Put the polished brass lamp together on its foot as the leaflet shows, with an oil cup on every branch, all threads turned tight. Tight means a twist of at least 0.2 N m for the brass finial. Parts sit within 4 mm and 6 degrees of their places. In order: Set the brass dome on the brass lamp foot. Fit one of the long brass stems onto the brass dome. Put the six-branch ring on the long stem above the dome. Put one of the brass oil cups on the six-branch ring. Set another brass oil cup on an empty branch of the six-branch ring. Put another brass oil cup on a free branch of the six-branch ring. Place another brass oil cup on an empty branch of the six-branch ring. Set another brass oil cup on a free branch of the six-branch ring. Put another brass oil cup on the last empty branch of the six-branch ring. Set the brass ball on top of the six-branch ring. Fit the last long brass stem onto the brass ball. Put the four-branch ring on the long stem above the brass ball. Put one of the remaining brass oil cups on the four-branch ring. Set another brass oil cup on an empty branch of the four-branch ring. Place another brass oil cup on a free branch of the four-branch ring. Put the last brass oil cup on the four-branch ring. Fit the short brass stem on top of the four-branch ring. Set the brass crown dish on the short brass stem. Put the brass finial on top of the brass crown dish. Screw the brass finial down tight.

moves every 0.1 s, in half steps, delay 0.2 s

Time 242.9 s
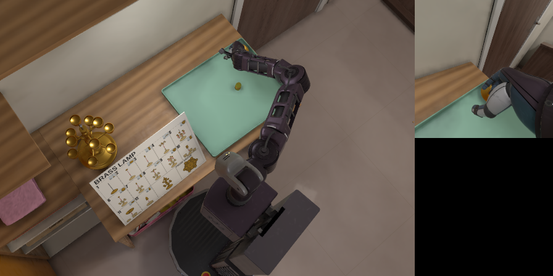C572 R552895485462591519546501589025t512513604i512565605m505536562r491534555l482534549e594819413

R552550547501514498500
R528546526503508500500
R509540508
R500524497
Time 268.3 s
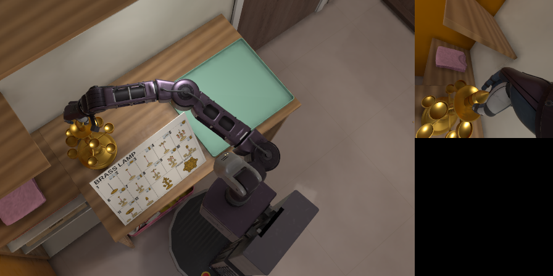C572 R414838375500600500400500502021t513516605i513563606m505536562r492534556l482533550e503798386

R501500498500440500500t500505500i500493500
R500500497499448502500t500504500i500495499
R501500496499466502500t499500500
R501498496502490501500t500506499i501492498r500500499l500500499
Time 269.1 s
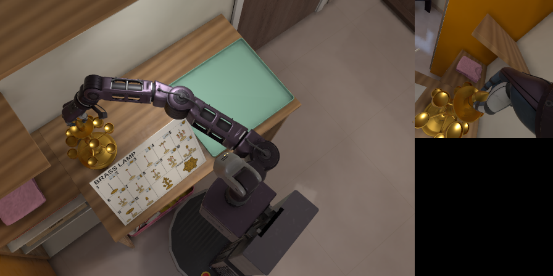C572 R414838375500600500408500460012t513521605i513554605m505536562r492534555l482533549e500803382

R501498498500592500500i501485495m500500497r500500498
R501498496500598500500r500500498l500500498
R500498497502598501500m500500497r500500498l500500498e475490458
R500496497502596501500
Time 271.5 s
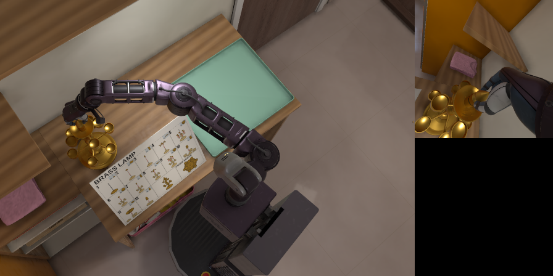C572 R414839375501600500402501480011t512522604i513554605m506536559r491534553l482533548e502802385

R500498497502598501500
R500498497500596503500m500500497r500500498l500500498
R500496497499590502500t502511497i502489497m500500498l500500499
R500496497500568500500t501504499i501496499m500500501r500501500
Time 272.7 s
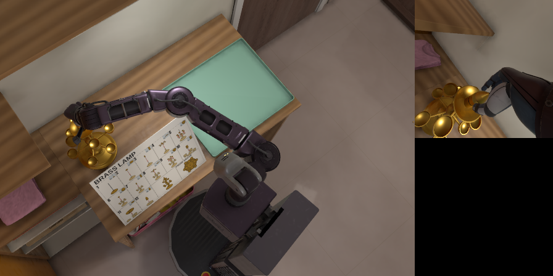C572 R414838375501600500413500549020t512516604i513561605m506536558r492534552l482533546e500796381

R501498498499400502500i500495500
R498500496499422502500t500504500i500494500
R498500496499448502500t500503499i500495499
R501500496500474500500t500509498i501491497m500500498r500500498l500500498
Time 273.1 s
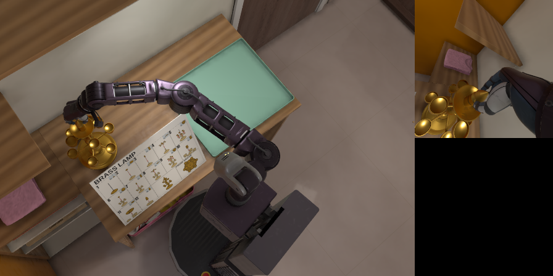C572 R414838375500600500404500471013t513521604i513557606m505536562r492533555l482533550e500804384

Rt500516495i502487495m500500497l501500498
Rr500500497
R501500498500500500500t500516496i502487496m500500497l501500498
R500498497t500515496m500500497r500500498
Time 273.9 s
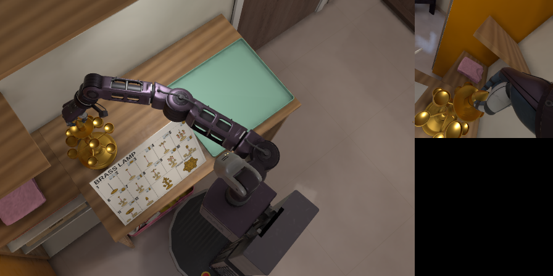C572 R414838375500600500411500455011t513522604i513555605m505536557r492533551l483533547e498805380

R500498497502526501500m500500498r500500498
R500498497502550501500
R501500498500572500500
R501500498500588500500m500501499r500501499l500501499
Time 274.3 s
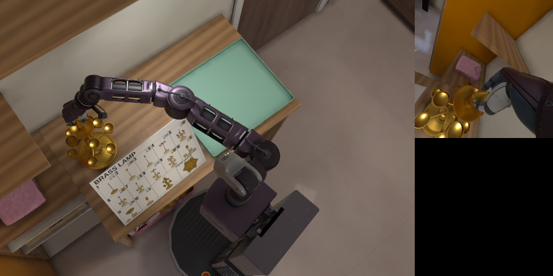C572 R414838375500600500407500464011t512522604i513554605m505536554r492533549l482533545e500803383

R500500497500596500500
R500500497500600500500
R500498497500598500500
R500498497500596500500t503515496r499501499l500501499
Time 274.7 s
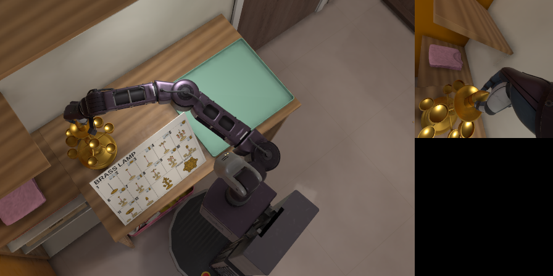C572 R414838375500600500402500521011t512522604i513555605m505537553r492534548l482534544e502797385

R500498497500580500500t502508498i501493498r500501500
R500498497500554500500t501500500i500501500r500499500l500499500
R503498497500516500500t500498500i500502500r500499501l500499501
R503500497500478500500t501496500i500504500
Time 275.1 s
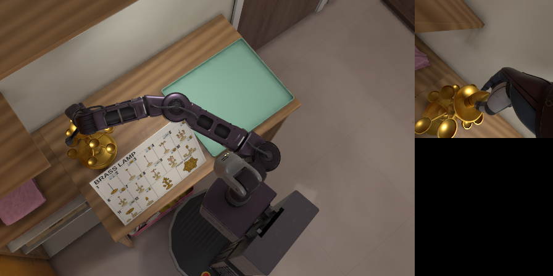C572 R414838375500600500439500579012t511521604i513555605m505537553r492535548l482535543e495796370

R501500498500442500500i500503500
R501500498500416500500
R501498498498402499500i500502500m500499504r500500502l501500503
R503500497497396500500t501499500i500502500m500500505r500501504l501499503e528524553
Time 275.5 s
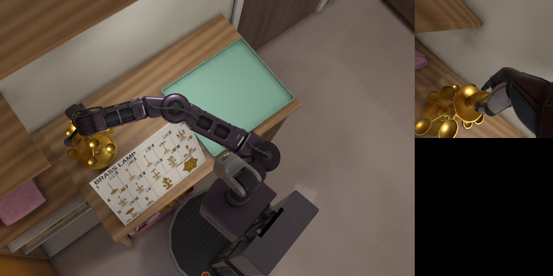C572 R414838375500600500428500570017t511518604i513558605m505537553r492534548l482533544e497795375

R503498497499396502500t501505500i500496500m500500509r500500507l501499506
R501498498499396502500i500496500r500500505
R500500497499410502500m500500504l500500503
R498502496499434502500t500504500i500496500
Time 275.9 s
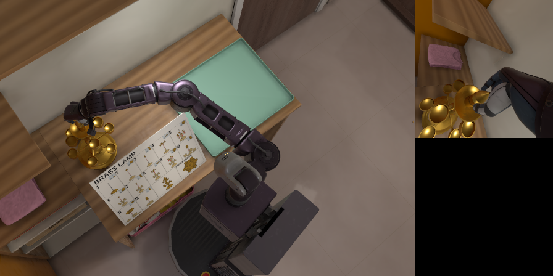C572 R414838375501600501400501505018t512518604i513560605m505537558r492534552l482533547e503800386

R500500494500464500500t500502500i500498500
R500498497500494500500t500508498i501493498m500500499r500500499l500501499
R501500498500524500500t501514496i502489496m500500497r500500497l501500498e511488520
R501500498500550500500t501515495i502488496l501500498
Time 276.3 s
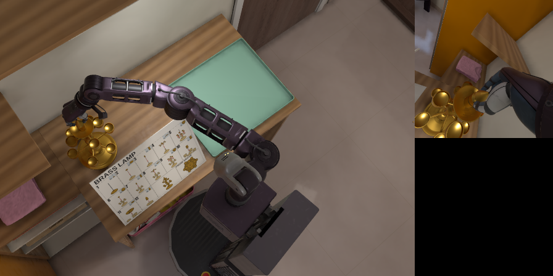C572 R414838375500600500410500457013t513520605i513556605m505537562r492534555l482532550e499804381

R501498498500574500500t502516496i502488497m500500497l501500498
R500498497500588500500m500500497r500500498l500500498
R500500497500596500500r500500498l500500498
R500500497500598500500i501487496m500500497r500500498l500500498e483484467
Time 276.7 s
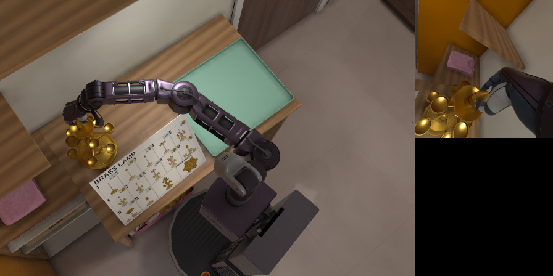C572 R414838375500600500401500488011t512522604i513555605m505537559r492534553l483533548e502801386

R500500497500598500500
R498500496500596500500t503514496m500500498r500500498l500500498
R500498497502580501500t502507498i501493498r500500499l500500499
R501498496503554500500t500501500i501500500m500500501r500500501l500500501
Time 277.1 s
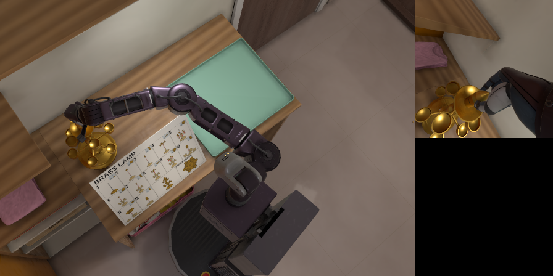C572 R414838375500600499421500561011t512522604i513555605m505537555r492534550l482533546e498796376

R501498496501516498500t501498500i501503500e491494477
R501500496498478499500t501497500i501505500
R503500500498444499500t501497500i500504500
R503500500500416500500t500497500m500500501
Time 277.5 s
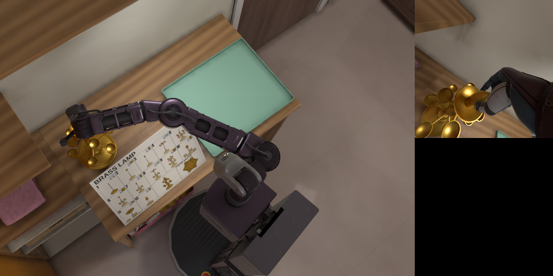C572 R413838375500600501442499582013t511521604i514557605m505537556r492533551l482533546e495796370

R503500500500402500500t500498500i499501500m500500503r500500502l500500501
R501498498498398499500i499501500m500500504r500500503e531524550
R500498497497396500500t501506500i499496500m500500505r500500504l500500504
R500498497499396502500t500505500m500500504
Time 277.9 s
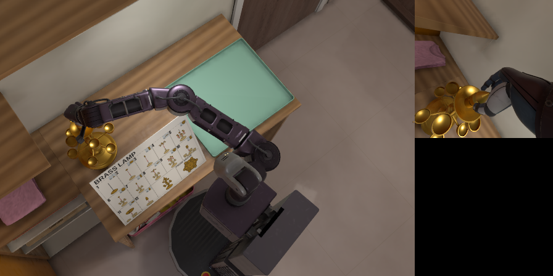C572 R414839375500600501409500541018t512517604i514560605m505537557r492534551l482533547e501797382

R501500498499410502500t501505500
R500500497499434502500t500499500i500496500e478510468
R501500496499464502500i500496500
R500498497502492501500t500504499i500497499
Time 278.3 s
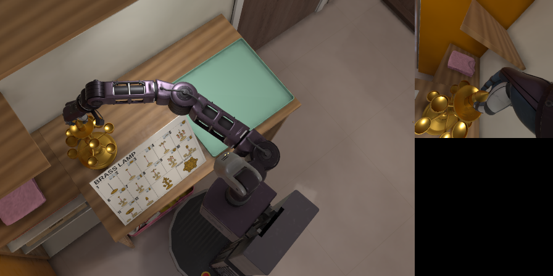C572 R414838375500600500404500472014t513520605i513557605m505537562r492533555l482533550e501804384

R501500498501522498500t500511498i501493498m500500498r500500498l500500498
R501498498501552498500t501517496i502489496m500500497l501500498
R501498498500574500500i502488496r500500497
R500498497500588500500t503516496i502487496m500500497l501500498
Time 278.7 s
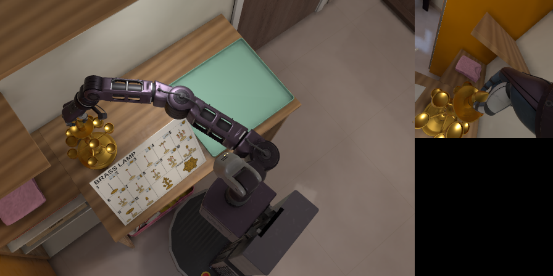C572 R414839375501600500405501468012t512521604i513555605m505537561r492534554l482533549e501802384

R500498497500596500500m500500497r500500498
R501498496502598501500r500500498l500500498e482484469
R501498496500598503500m500500497r500500498l500500498
R500498497499596502500
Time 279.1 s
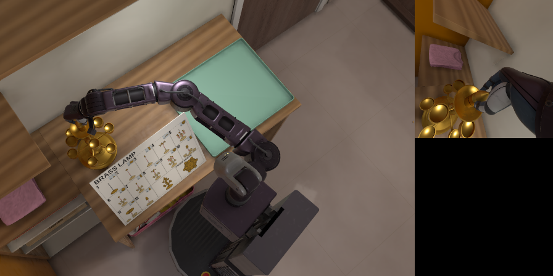C572 R414838375501600500402501522011t512522604i514555605m505537558r492533552l483533547e502797384

R500498497500578500500t502508498i501493498m500500499e462492428
R500498494501554498500t500501500i500501500m500500502r500500501l500500501
R501498496501530498500t500498500i500502500m500500502
R501498496500512500500t501496500i500504500
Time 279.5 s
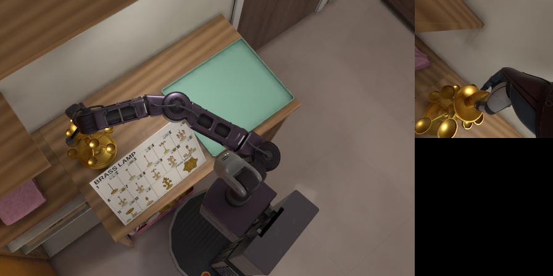C572 R414838375500600500435500576011t511522604i514555605m506537555r492533550l482533546e496796373

Ri500503500
Rt501497500
Ri500502500m500500502r500500502l500500501
R501500498500496500500t501499500i499502500m500500504
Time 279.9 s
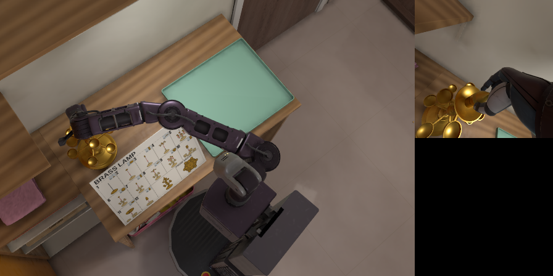C572 R414838375500600500446500584017t511518604i514559605m505537557r492533551l482533547e494796368

R501500498500478500500l500500502
R503500500500454500500r500500502
R502502501500426500500m500500503
R502504501498408499500l500500501
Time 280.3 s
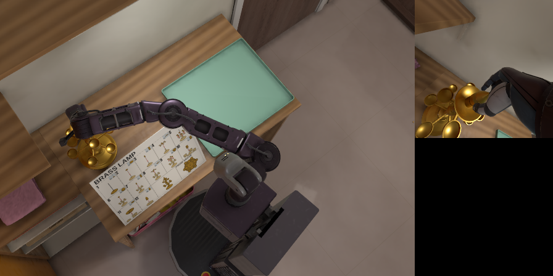C572 R414838375500600500441500581019t512517604i513561605m505536559r492533553l482533548e495796370

R501502498498400499500m500500502e534520558
R501498498500396500500t500505500i500496500r499501501l500500501
R501498498499396502500
R501498498499400502500t500505500i500496500
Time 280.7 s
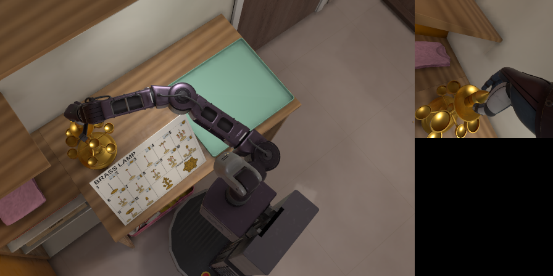C572 R414839375501600500403501523019t512517604i513561605m506536562r492533555l482533549e502799386

R500500497499422502500t500504500i500496500
R501502496499448502500t500504500i500496500e478502470
R501500496502480501500t500502500i500498500
R501498498502508501500t501508498i501493498m500500498r500500499l501500499
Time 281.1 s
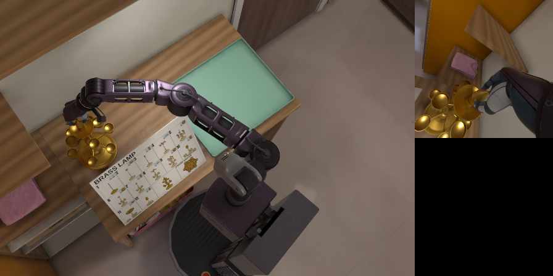C572 R414839375500600499407500462013t513521605i513557605m506536563r491534556l482533550e500804382

R501498498500538500500t501514496i502488496m500500497r500500497l501500498
R500498500501562498500t501515495i502487496
R501498498501582498500t502516495i502486496m500500497l501500498
R501496498502594501500m500500497r500500498l500500498
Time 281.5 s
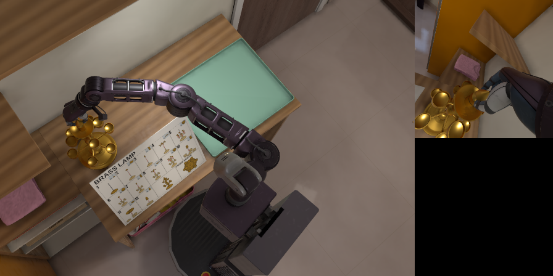C572 R414839375500600500405500468011t513523605i513556605m506537561r491534555l482533549e501803385

R500496497500598503500r500500498
R500496497499598502500m500500497r500500498l500500498e475486458
R498496499500596500500
R498496499500590500500t502511497i501490497r500500498
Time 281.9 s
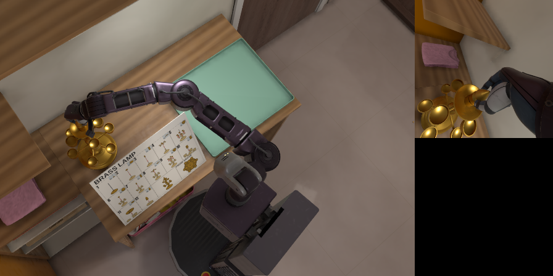C572 R414839375500600500405500530010t513524604i514555605m506537558r491534552l482533547e502796384

R500496497502568501500t500504499i500497499m500500501r500501500
R501496498502538501500t501500500i500502500r500500501l500500501
R501498498500496500500t501498500i500504500
R501498498498460499500t501497500i500505500m500500501
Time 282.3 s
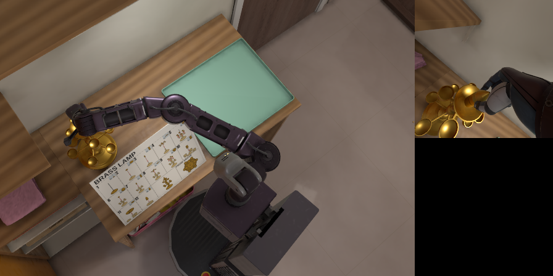C572 R414839375500600500439500579011t511521604i514555605m506537556r492534550l482533545e496796372

R503500500498428499500t501498500e535496564
R504500498498408499500i500502500
R503500497500398500500
R501500496500396500500t500506500i499497500m500500505r500500504l500500504
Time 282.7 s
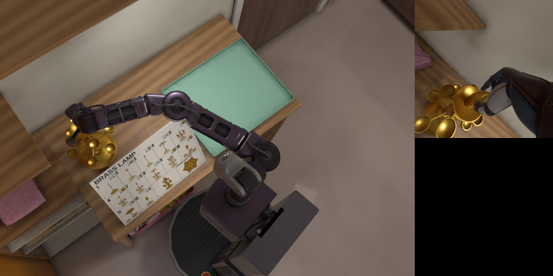C572 R414839376500600500423500564017t512518605i513560605m506537557r492534551l482533546e498796378

R500498497499396502500
R500498497497400500500t500506500i499497500
R501500498499422502500t501500500i500496501
R501502496499448502500t500501499i501500500e482500472
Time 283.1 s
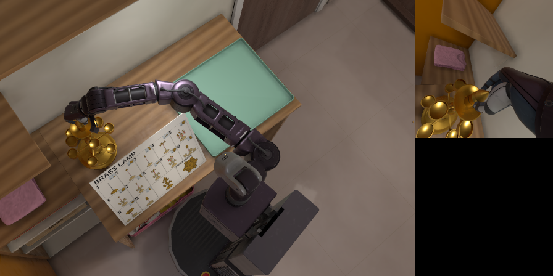C572 R414839375501600501400501495013t512521605i513558605m506536561r492533554l482533549e503802386

R501500496500480500500t500507498i501495499m500500499r500500499l501500499
R500496497502508501500t501513497i502490497m500500497r500500498l501500498
R501498498500538500500t501516496i502486496r500500497
R501498498500562500500m500500497l501500498
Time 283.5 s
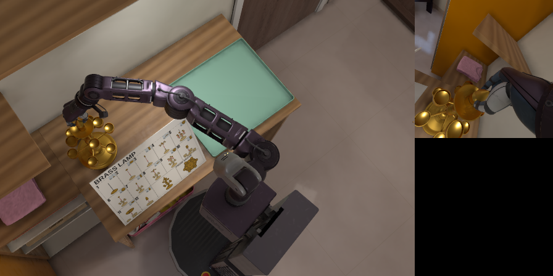C572 R414839376500600500410500457012t513522604i513557605m506537562r492534555l482533550e499804382

R500496497500582500500t502516496m500500497r500500498l500500498
R500496497500594500500i501487496r500500498
R500496497500598500500m500500497r500500498l500500498e485476474
R500496497502598501500r500500498
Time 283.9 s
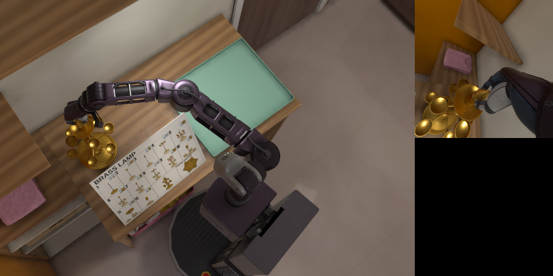C572 R414839376501600500400501496010t512524604i514556605m506537558r492533552l483533548e503800387

R500496497502596501500
R498496499502590501500t503512496i501490497m500500498r500500499l500500499
R500496497500568500500t501504499i500497499m499500500
R500496497500538500500t501500500i500502500m500500501r500500501l500500501
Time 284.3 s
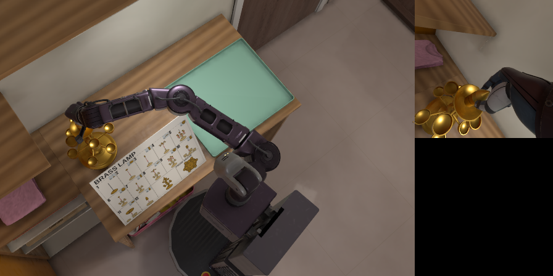C572 R414839375500600500420500560010t511523605i514555605m506537555r492533550l482533546e499796379

R501498498500498500500t501498500i500504500l500500501
R501498498500460500500t501497500i500505500
R503500500500428500500t502495499i500505500m500500503r500500502l500500501
R503500500498408499500t502495499i499503500m500500505r500501503l501499502
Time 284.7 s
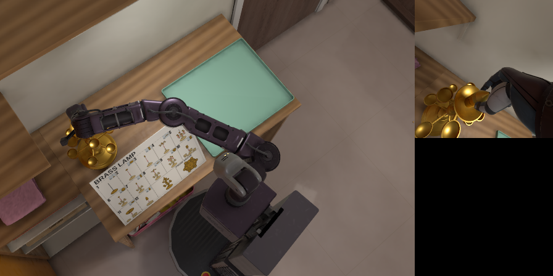C572 R414839375500600500441500580014t510521605i514557605m506537556r492533551l482533546e495796371

R503500497498398499500t501498500l501499502e534518558
R501500498500396500500t500505500i499495500m500500504r500500503l500500503
R500498497500396500500t500505500i500493500
R500498497499400502500t500505500i500496500
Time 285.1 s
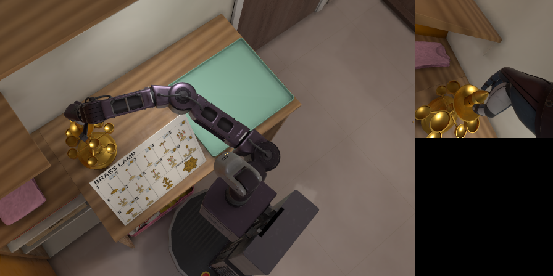C572 R414839376501600500405501533021t512516604i513562605m506536560r492534553l482532548e502798384

R501500496497422500500t500504500i500495500
R501502496499448502500i500501500e482502472
R501500496499474502500i501496499
Rt501508498i502490497m500500498r500501498l501500498
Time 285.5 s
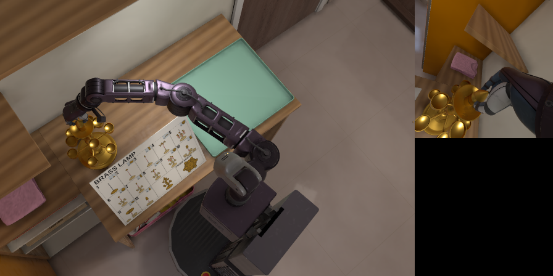C572 R414839376500600500406500466013t512521604i512557605m506536562r492533555l482533550e500804384

R501500498500498500500t501514496i502485496m500500497r500500497
hold
Rt501514496i502486496m500500497r500500498l500500498
R501498498500504500500m500500497r500500498
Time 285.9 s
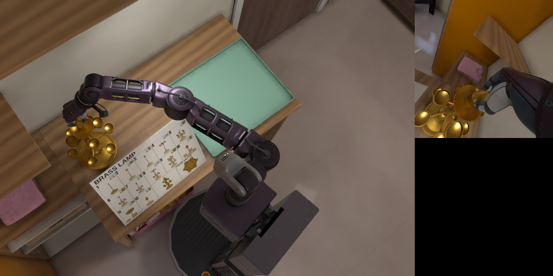C572 R414839375500600499411500455011t513522604i513555605m506536561r492534554l482533548e499804381

R501498498500510500500r500500498l500500498
R501498498501528498500m500500497r500500498l501501498
R501498498501552498500
R501498498502574501500m500500497r500500498l500500498
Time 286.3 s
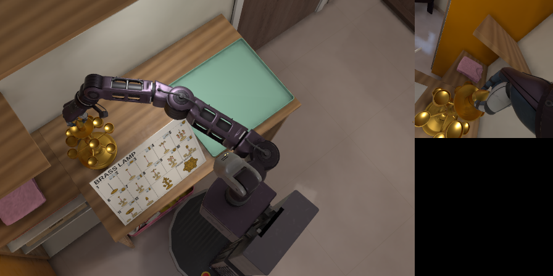C572 R414839375500600499409500458011t513523604i513555605m506536557r492533551l482533546e499804382

R501498498502588501500
R501498498500596500500
R500498497499598502500t502513496m500501499r499501499l500501499
R500498497499598502500e474490451
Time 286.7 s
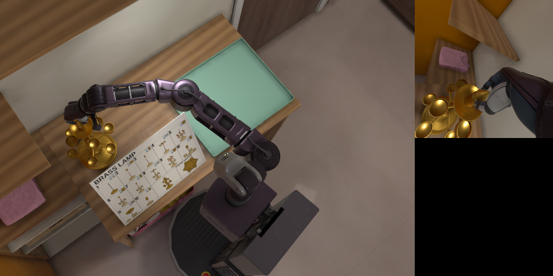C572 R414839375501600500401501513010t512523604i513555605m506537554r492533549l482533544e503797385

R500498497500594500500
R501498498500580500500t501508498i500493498
R501498496502554501500t500501500i500501500m500499500r501499500l500499500
R503498497500516500500t500499500i500503500
